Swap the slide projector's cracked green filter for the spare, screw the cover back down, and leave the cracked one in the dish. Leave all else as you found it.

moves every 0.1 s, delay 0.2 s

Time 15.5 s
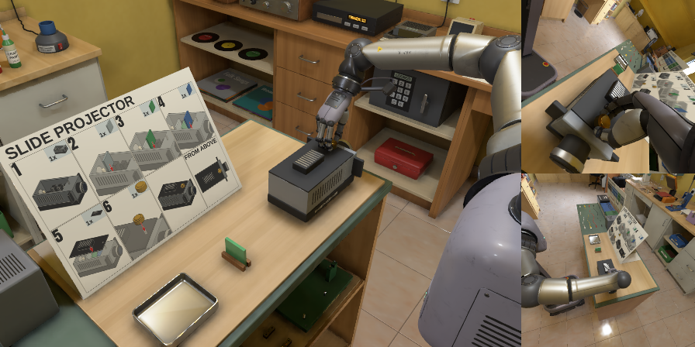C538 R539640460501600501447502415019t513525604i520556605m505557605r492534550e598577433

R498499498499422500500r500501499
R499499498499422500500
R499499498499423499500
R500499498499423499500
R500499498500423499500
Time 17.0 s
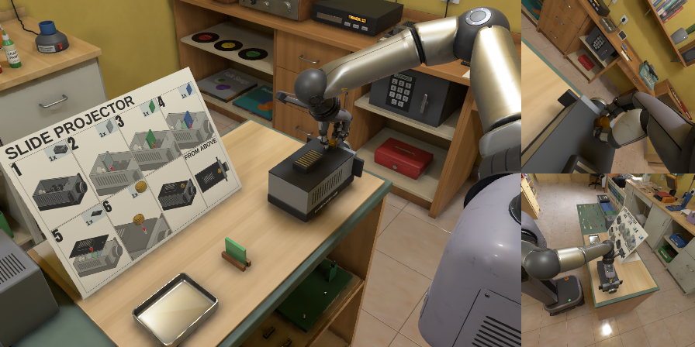C538 R539640460500600499558501582019t513523604i519554605m504554604r492536547e597568431

R499500498501424501500
R498500497501426501500e564599480
R498500497501426501500e546589477
R499500499501427502500
R500499500501443502500t502518494m500491497
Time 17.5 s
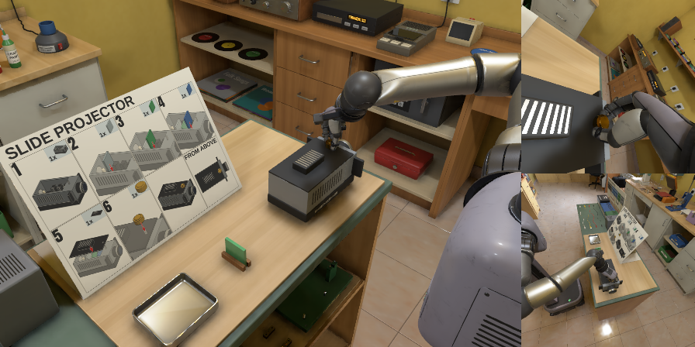C538 R538640459501600498461502592019t512524604i520555605m505556605r492536547e624595426

R500499501501465502500
hold
hold
hold
hold
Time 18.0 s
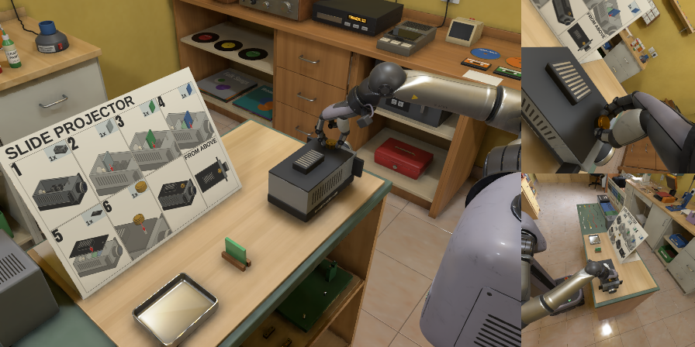C538 R539640459500600500416500555019t511524604i520555605m505556605r492536547e628604422

hold
Rt502516495i499493497m500493497
R499500500500505500500t501507498i500497499m500497499
R500500500500524500500t500499500i500501500m500501500
R500500499500546500500t500498500i500502500m500502500
R500500499500563500500t500498500i500503500m500503500
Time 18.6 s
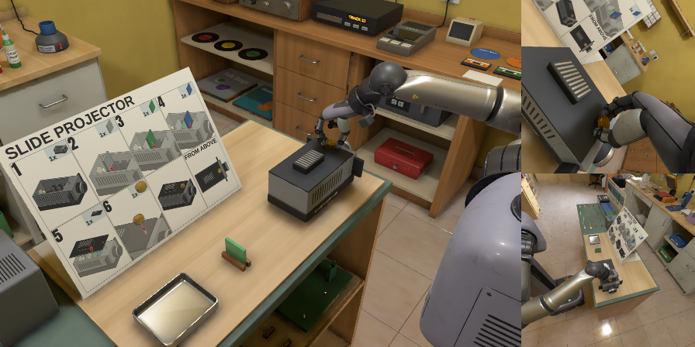C538 R538640460500600500417500556020t512522604i520555605m505556605r492536547e628604422

R499499500500572500500t500497500i499503500m500504500
R499498500501576501500t500494500i499507500m500507500r500499503
R499498501502577501500t501495500m500505500r500498505
R499498500503578500500i500503500m500502500r500498506e426440514
R499498500503578500500r500499505
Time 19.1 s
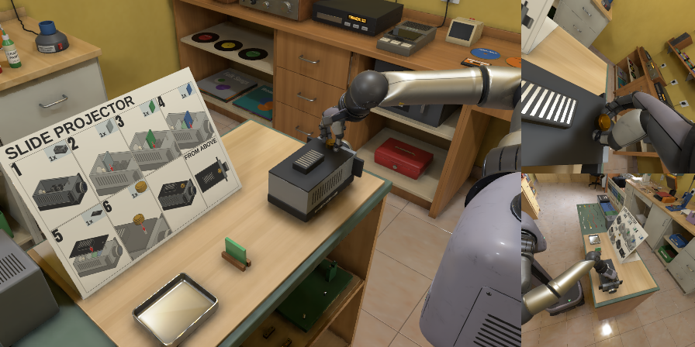C538 R539640459501600498485502599032t511517604i519562605m505563605r492536548e614581430

R498498498502577499500
R498499498501577500500r500500502
R498499497501577499500
R498499497501577499500e451499498
R498499497501576499500
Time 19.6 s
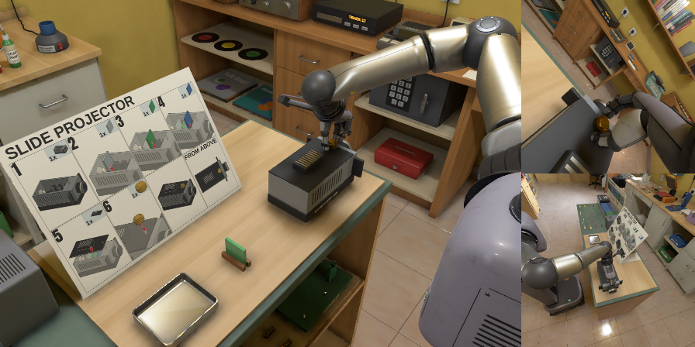C538 R539640460500600499578501563035t512515604i519564605m505564605r492534555e588570432

R498498498501576500500
R499498498500576500500
R499498499500577500500
R500499499500577500500
R500499499500577500500
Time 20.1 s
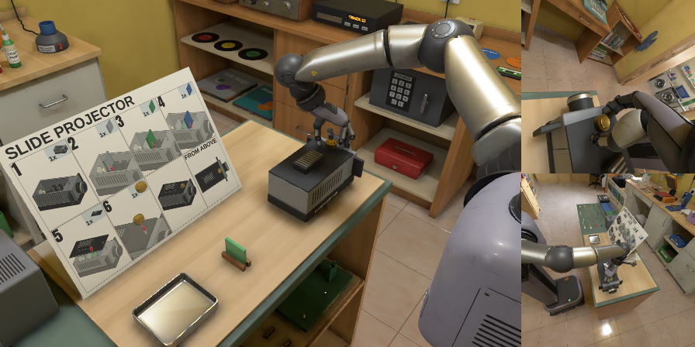C538 R538640460500600500594500466035t512515604i519563605m505564605r492534555e576574432

R500499499500577500500
R500498499500577500500
R501498499499577500500
R501498499499577500500
R501499498499577500500
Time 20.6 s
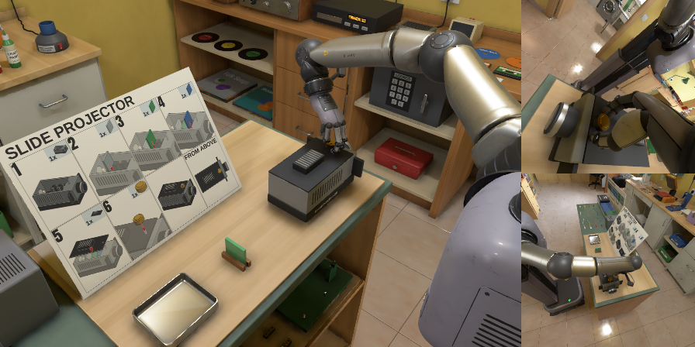C538 R538640460500600501520501402035t512515604i519563605m505564605r492534555e585578434

R500499498499577500500
R500499498499577501500
R500499497500577501500t500504500i501497500m500496500
R498499497500577501500t500510500i501490500m500490500
R496498496500573502500t500504500i500499501m500499500
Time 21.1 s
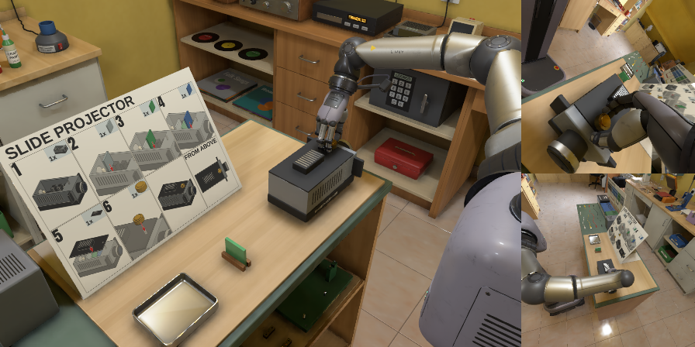C538 R539640460502600501426502432035t512516604i519563605m505563605r492534555e612582431

R495497498500554503500t501506499i499499500m500498499r500500498e534545482
R496497500500529503500t501508498i499498499m500497498
R498498500500492502500t501512497i499493498m500493498r500500498
R499499499499461500500t501511497m500494499r500500498
R499499499500439500500r500500498
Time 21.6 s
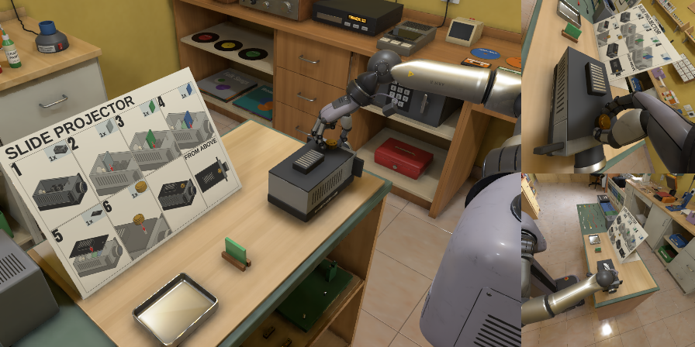C538 R539640460501600500400501500022t513523604i520558605m505558604r492534553e625596425

R499498500500429500500i500496500m500495499r500500498
R498498500499425502500r500500498
R497498499499423502500m500494498r500500498
R497498498499422502500m500493498r500500498
R497498498499422501500
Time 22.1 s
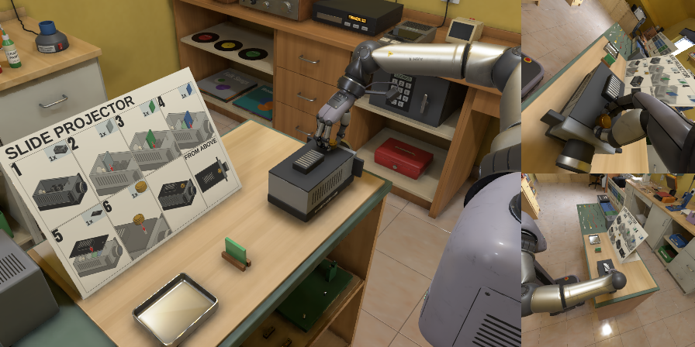C538 R539640460502600501430502428020t513525603i520557605m505558605r492534550e604579432

R497498497499422501500t500509498r500501498
R498498497499422500500
R499498497499423500500
R499498498499423499500
R499498498499423499500t498511497m500496499r500501499
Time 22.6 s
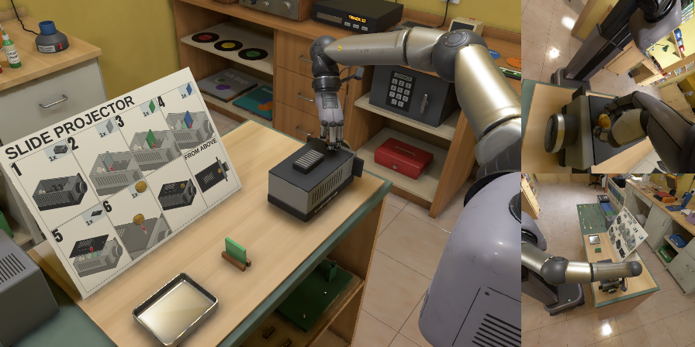C538 R539640460500600501526501404020t514524604i520556605m505556605r492535548e580577433

R500498498500422499500e490480493
R500498498500422500500
R500498498500422500500
R501498498500422500500
R501499499500422500500
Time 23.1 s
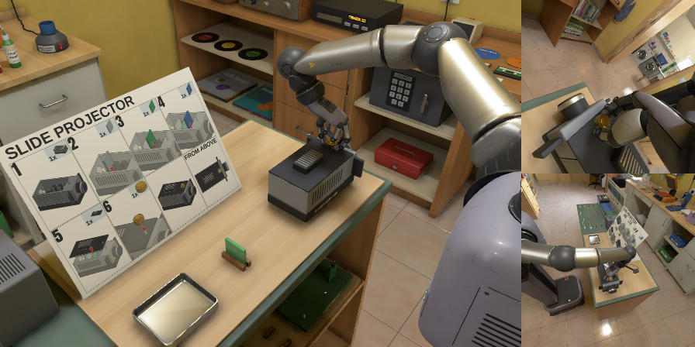C538 R538640460500600500596500472020t514524604i520556605m505557605r492536547e576570431

R501499499501422500500
R501499499501422501500
R501499499500422501500
R501499498500422501500t498511497i500499499m501496498e570517498
R501499497500422501500e578536496
